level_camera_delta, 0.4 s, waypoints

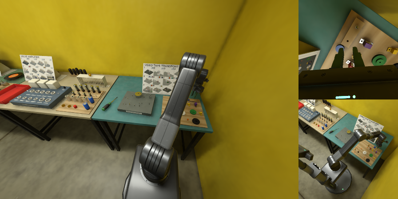R 406 608 690, 0 100 0, 45 0 -89, 22. Base. Head 8 43. Camera 1529, 0 69 72, 100 0 0

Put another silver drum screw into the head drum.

R556518497500525500500 B500500500
